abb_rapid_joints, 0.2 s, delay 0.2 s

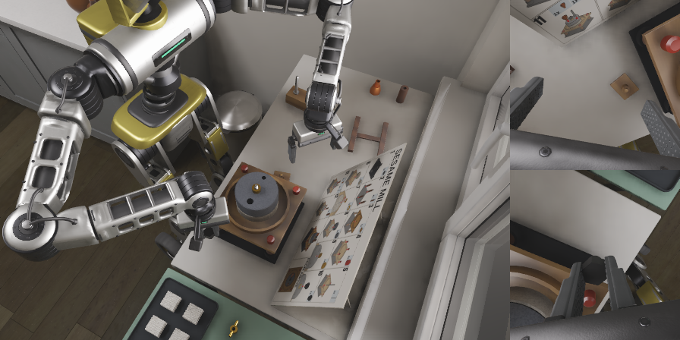R joints 80 57 -96 121 -102 81 -74, 362 -212 137, 1 0 -100, -65 -76 -1, 23. L joints 84 36 -95 102 83 -82 35, 432 129 152, 0 0 -100, -52 -86 0, 110. Torso joints 464. Base. Camera 716 -427 1033, -36 40 -85, 78 62 -3
T_ROB_R: MoveAbsJ [79.9,57.4,-95.5,121.4,-102.4,80.7,-74.5], vmax, fine, tool0;
T_ROB_R: g_MoveTo 23.2;
T_ROB_L: MoveAbsJ [84.1,36.5,-95.3,102.3,83.3,-82.3,35.5], vmax, fine, tool0;
T_ROB_L: g_MoveTo 110.0;
Set_torso [464.4];
Set_base [0.0,0.0,0.0];

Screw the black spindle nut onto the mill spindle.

T_ROB_R: MoveAbsJ [89.3,45.8,-91.6,119.2,-91.5,88.2,-81.8], vmax, fine, tool0;
T_ROB_R: g_MoveTo 0.0;
T_ROB_L: MoveAbsJ [84.2,36.5,-95.2,102.4,83.4,-82.4,35.5], vmax, fine, tool0;
Set_torso [463.4];
